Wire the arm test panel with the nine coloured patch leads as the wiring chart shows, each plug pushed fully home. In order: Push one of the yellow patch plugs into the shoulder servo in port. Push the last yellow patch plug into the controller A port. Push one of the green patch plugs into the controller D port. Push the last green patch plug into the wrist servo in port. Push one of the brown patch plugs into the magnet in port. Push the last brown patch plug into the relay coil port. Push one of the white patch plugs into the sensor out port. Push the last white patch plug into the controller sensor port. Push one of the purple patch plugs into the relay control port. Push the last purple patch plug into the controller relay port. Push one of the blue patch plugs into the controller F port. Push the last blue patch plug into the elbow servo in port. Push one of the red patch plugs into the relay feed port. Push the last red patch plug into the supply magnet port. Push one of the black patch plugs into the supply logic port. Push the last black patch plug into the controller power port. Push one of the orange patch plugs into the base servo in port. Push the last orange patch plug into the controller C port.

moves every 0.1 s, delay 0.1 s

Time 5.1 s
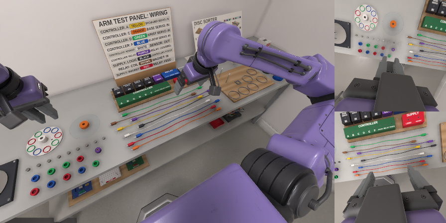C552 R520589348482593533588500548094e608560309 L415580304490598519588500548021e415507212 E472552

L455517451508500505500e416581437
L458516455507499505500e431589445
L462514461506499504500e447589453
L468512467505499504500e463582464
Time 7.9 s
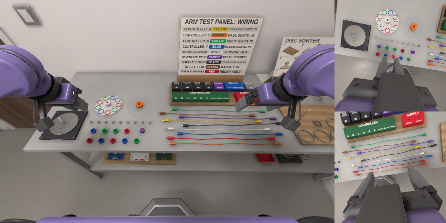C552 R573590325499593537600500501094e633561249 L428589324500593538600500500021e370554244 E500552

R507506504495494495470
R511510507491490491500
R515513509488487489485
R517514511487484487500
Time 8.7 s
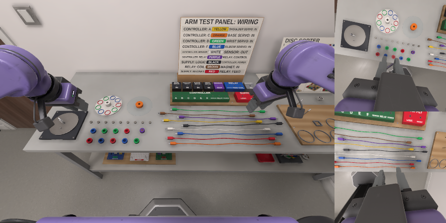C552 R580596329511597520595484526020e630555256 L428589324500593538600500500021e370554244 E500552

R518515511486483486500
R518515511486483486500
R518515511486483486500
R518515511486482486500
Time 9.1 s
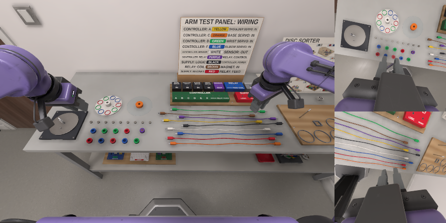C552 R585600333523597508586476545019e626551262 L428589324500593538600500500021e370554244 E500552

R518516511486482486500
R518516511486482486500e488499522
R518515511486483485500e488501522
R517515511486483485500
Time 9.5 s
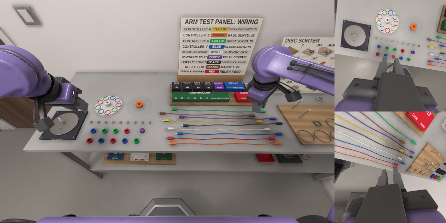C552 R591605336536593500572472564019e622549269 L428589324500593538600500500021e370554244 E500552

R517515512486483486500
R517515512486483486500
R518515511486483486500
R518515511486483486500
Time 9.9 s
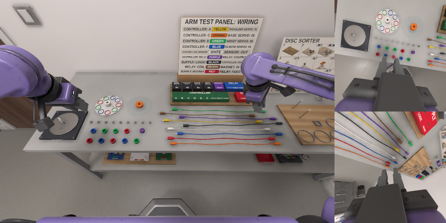C552 R596610340550586494555474579019e619550275 L428589324500593538600500500021e370554244 E500552

R518516511487483486500
R518516511486482486500
R518517511486482486500
R518518511486482486500
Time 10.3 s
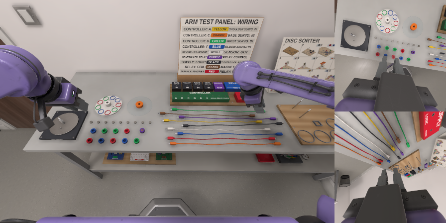C552 R601614343563577492536479591019e615552281 L428589324500593538600500500021e370554244 E500552

R518520511486482486500
R517523510487483486500e495521513
R517527510487483486500
R515532509488485488500
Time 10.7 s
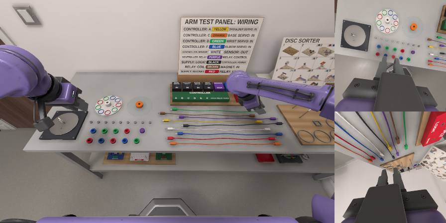C552 R607620346575566494517489598019e613556285 L428589324500593538600500500021e370554244 E500552

R513536508490487490500
R509536506493491493500
R506532504496494495500
R503523502
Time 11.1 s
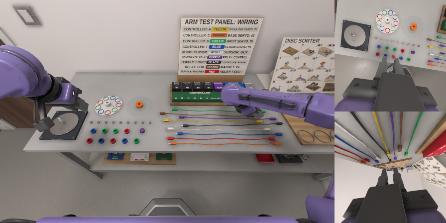C552 R610631349582557498504499600019e611563289 L428590324500593538600500500021e370554244 E500552

hold
hold
hold
hold
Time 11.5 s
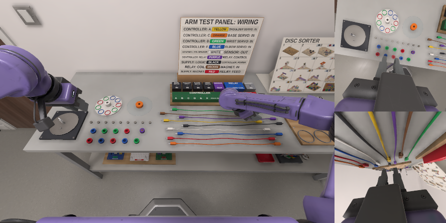C552 R611635349583556499502500600019e610565290 L428590324500593538600500500021e370554244 E500552

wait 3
R508504500
R515508500e508510494
R520514500e509512493
R520518500
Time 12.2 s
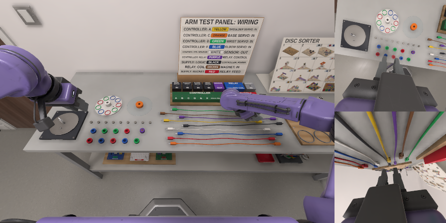C552 R613637349583556499502500600019e611566290 L428590324500593538600500500021e370554244 E500552

R515519500
R509519499
R504515500500499500500
R501512500
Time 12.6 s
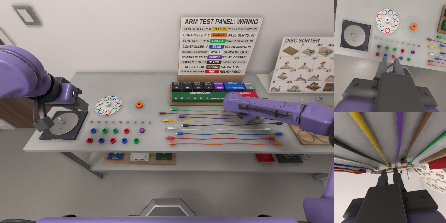C552 R618642349583556498502500600019e612570289 L428589324500593538600500500021e370554244 E500552

R500508500
hold
hold
R500501500500500500481
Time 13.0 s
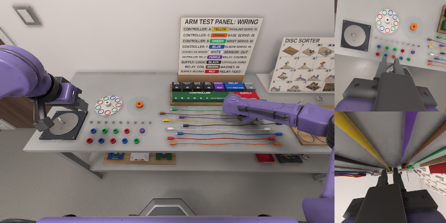C552 R618644349583556499501500600019e612571289 L428589324500593538600500500021e370554244 E500552

hold
hold
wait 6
R500486501501501501500
R499471502502502502500e506487493
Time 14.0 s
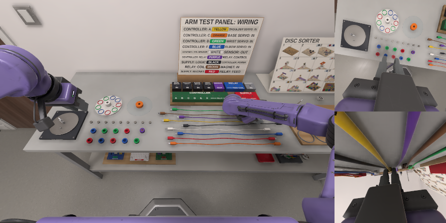C552 R618644349583556499501500600011e612571289 L428589324500593538600500500021e370554244 E500552

R496451506505505505500e508479490
R491439510508509508500e506474490
R487436514512512512500e502474494
R484439518514514514500
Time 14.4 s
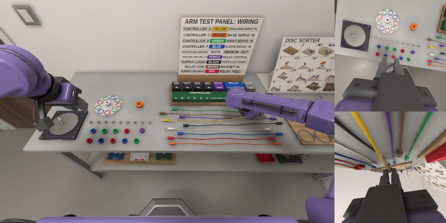C552 R617634350581559498505496600011e613566287 L428589324500593538600500500021e370553244 E500552

R482447520515515515500
R481452521516516516500
R478458522516516516500
R476461523516516516500
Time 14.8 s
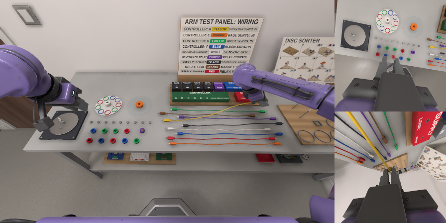C552 R612617356571571497521483596011e613558286 L428589324500593538600500500021e370553244 E500552

R473464524516516516500e487486507
R471467525516516516500e486489509
R468470527517516516500
R465474528517516516500
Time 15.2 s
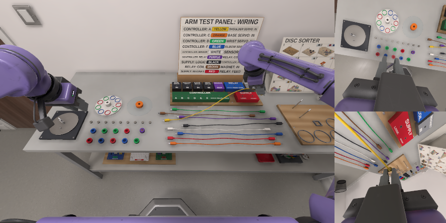C552 R604605363557582498541473587011e609553288 L428589324500593538600500500021e370554244 E500552

R462478529517516516500
R459482530517516516500
R457487531517516516500
R455492531517516516500e480500513
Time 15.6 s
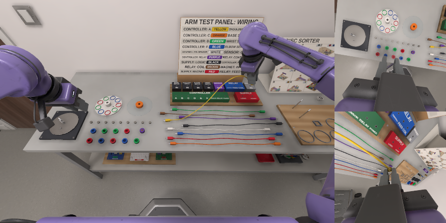C552 R594598371543590505559468574011e603551291 L428590324500593538600500500021e370554244 E500552

R454499531517515516500
R452504530517515516500
R452510529517515516500
R450514528517516516500
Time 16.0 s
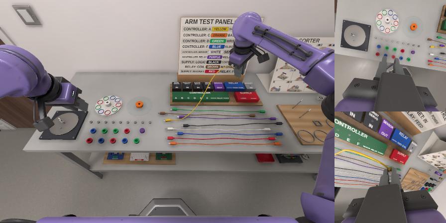C552 R580596380530594514576468557011e597550295 L428589324500593538600500500021e370554244 E500552

R449519527517516517500e488509510
R448522526517516517500e488511511
R447524525517515517500e490514510
R446525524517515516500e488513510
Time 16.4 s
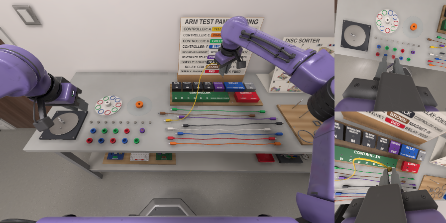C552 R565601389517595527589473538011e592552299 L428589324500593538600500500021e370553244 E500552

R445526524517515516500e486513510
R444528523517516516500e483514511
R444533524517516516500
R445538525516515515500
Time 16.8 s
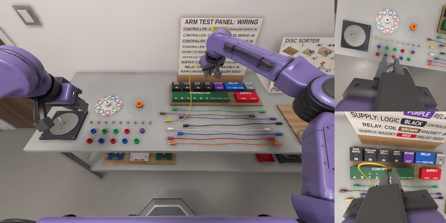C552 R549609396507591540597484519011e588556302 L428590324500593538600500500021e370554244 E500552

R453542525514512513500
R463543524511509511500
R475540521508506507500
R486535517
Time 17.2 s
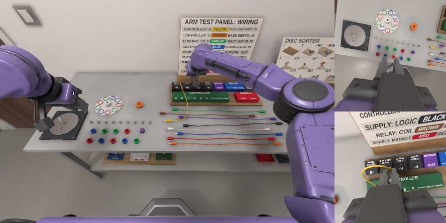C552 R534620403502585552600496503011e579562305 L428590324500593538600500500021e370554244 E500552

R493525511
R498515505
hold
hold
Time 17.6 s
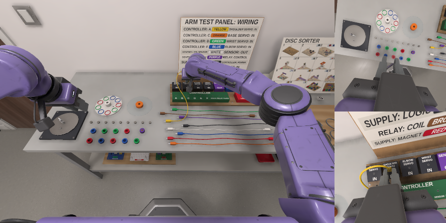C552 R530629408500583556600500500011e574567307 L428590324500593538600500500021e370554244 E500552

hold
hold
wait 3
R500501500
R500503500e501505500
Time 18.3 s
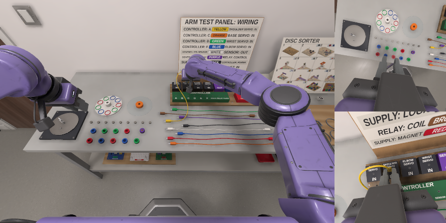C552 R530629408500583556600500500011e574567307 L428590324500593538600500500021e370554244 E500552

R500505500
R500506500
R500507500
R500507500
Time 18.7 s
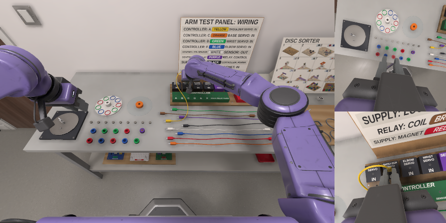C552 R530631408500583556600500500011e574569307 L428590324500593538600500500021e370554244 E500552

R500508499
R500507500
R500509500
R500512500
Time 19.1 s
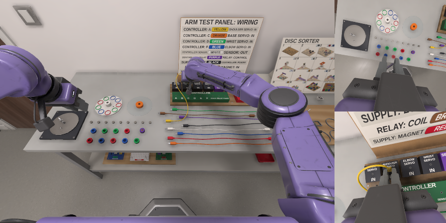C551 R530632408500582557600500500011e574569308 L428589324500593538600500500021e370554245 E500552

R500514500
R500516500
R500518500
R500520500
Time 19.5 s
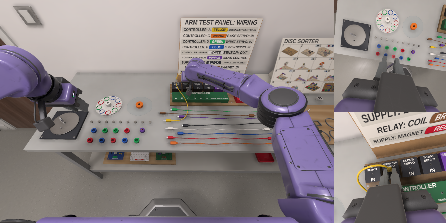C551 R530632409500581558600500500011e574569309 L428589324500593538600500500021e370554246 E500552

R500503502498500500500
hold
hold
hold
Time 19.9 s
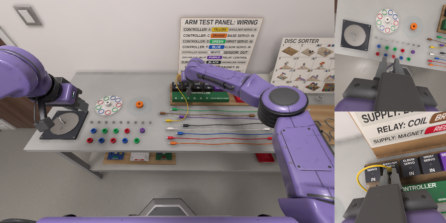C551 R530632408501582558600499500011e574569308 L428590324500593538600500500021e370554245 E500552

hold
hold
R500503500498500501500
hold
hold
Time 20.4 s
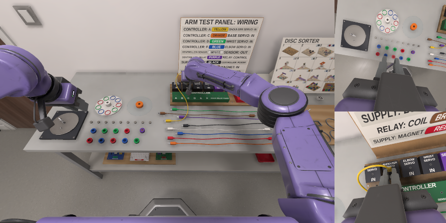C551 R530632408501582557600499500011e574569308 L428589324500593538600500500021e370554245 E500552

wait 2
R500502500
R500501500
R500500499
R500500498
hold
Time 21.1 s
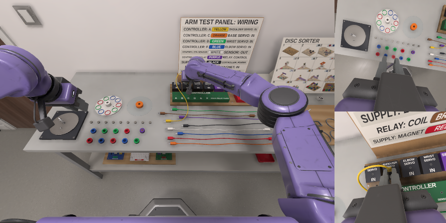C552 R530632408500583556600500500011e574569307 L428590324500593538600500500021e370554244 E500552

hold
R501500499
hold
hold
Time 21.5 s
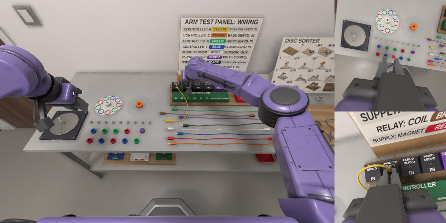C552 R530632407500583556600500500011e574568307 L428590324500593538600500500021e370554244 E500552

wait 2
R500502500
R500504500
R500506500
R500507500
R500509500
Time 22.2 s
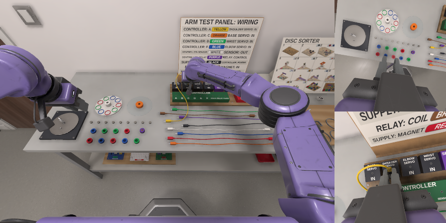C552 R530632407500583556600500500011e574568307 L428590324500593538600500500021e370554244 E500552

R500510500
R500511500
R500511500
R500511500
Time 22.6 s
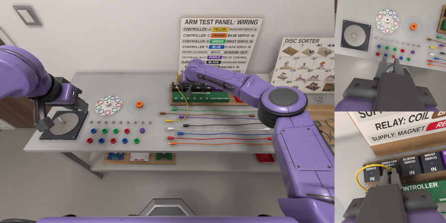C551 R530634407500583556600500500011e574569308 L428590324500593538600500500021e370554245 E500552

R500513500
R500515501
R500516501
R500516501
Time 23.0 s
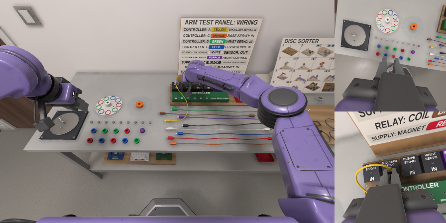C551 R530635408500582557600500500011e574570308 L428589324500593538600500500021e370554245 E500552

R500516500
R500518500
R500520500
R500503502499500500500
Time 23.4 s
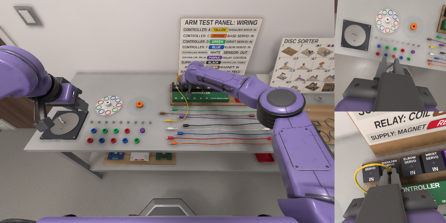C551 R530635408500581558600500500011e574570309 L428589324500593538600500500021e370554246 E500552

R500503501498500500500
hold
R500503501
hold
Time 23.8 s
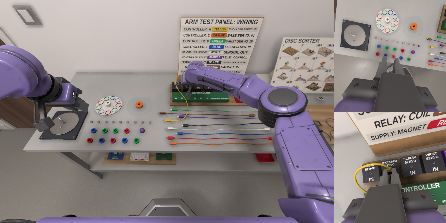C552 R530635407500582557600500500011e574569307 L428590324500593538600500500021e370554244 E500552

hold
R500502500498499500510
hold
R500501500
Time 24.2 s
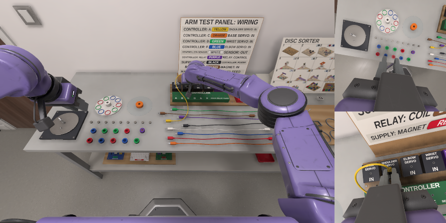C551 R530635407500582557600500500021e574569308 L428589324500593538600500500021e370554245 E500552

R500499499499500500500
hold
R500497498
R500489492
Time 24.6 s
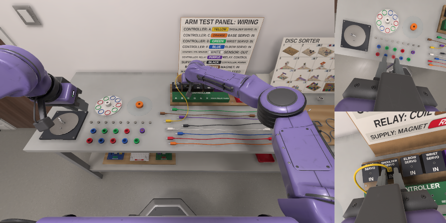C552 R530635407500583556600500500021e574569307 L428589324500593538600500500021e370554244 E500552

R500477483
R499462471498502502500e527469490
R498452460496504504500e532466487
R495455451492508508500
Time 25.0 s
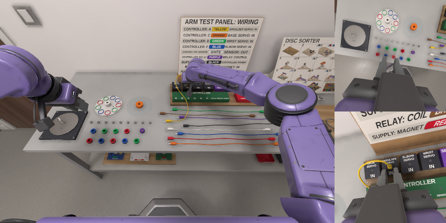C552 R530631403500583556600501500021e578564306 L428590324500593537600500500021e370554244 E500552

R493465446488511511500
R491478446485514514500
R490487449483516515500
R489494452482516516500e516491491
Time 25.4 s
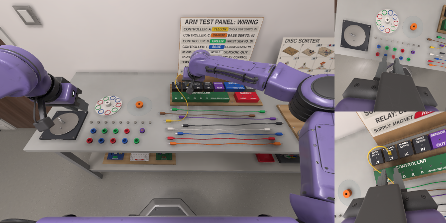C552 R528619389496587548599510490021e587555302 L428590324500593538600500500021e370554244 E500552

R489498454482516516500e516496492
R489500456482516516500
R490501459482516516500
R489501461482516517500
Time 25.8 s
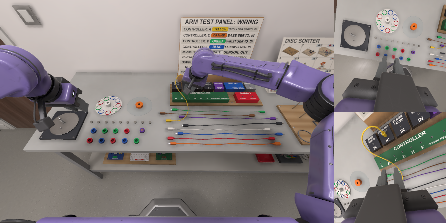C552 R525617375488593534593522471021e592553299 L428590324500593538600500500021e370554244 E500552

R489501464482516517500
R489501466483516517500
R490502469483516516500e515507494
R490502472483516516500
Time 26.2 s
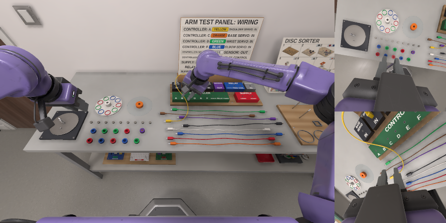C552 R522618364477595520582530452021e596552297 L428590324500593538600500500021e370554244 E500552

R490502475483516516500
R489502478483516517500
R489502481483516517500
R489502484483516517500
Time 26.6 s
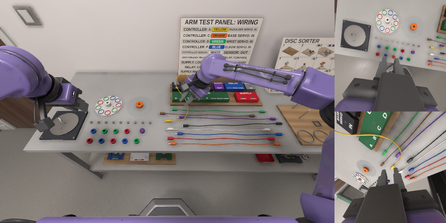C552 R519618356464593509568533434021e600555295 L428590324500593538600500500021e370554244 E500552

R490503486483516516500
R490503489483516516500
R490504491483516516500
R490505493483516516500
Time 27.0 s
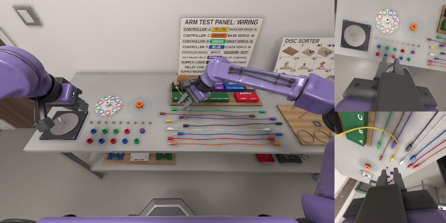C552 R516619351449586500550530419021e604558294 L428590324500593538600500500021e370554244 E500552

R490506495483516516500e509520497
R490508496483516516500e509523497
R490509498484516517500
R490513499484516516500
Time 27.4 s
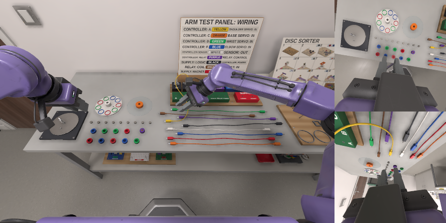C552 R513621349435576495531521407021e606563293 L428590324500593538600500500021e370554244 E500552

R490516499485515516500
R491523500485514515500
R493529500487512513500
R495533501490509510500
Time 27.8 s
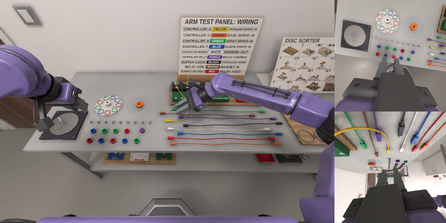C552 R510625349423564495513508401021e608570292 L428589324500593538600500500021e370554244 E500552

R497532501494506506500
R498523500
hold
hold
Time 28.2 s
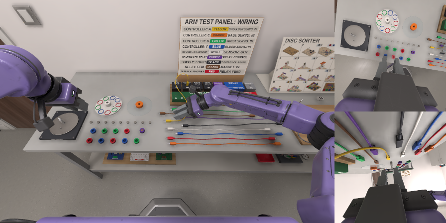C552 R509634349418556496505500400021e608577292 L428589324500593538600500500021e370554244 E500552

R500502500
hold
hold
hold
hold
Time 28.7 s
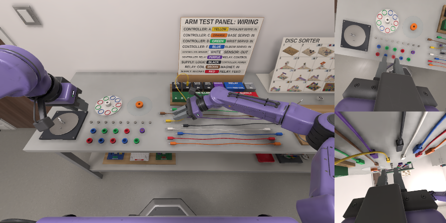C552 R508636349417556497504500400021e608577292 L428589324500593538600500500021e370554244 E500552

hold
R493504501500501500500
R486509501500502500500
R482515501
R482519501500502500500e489512507
R487519501
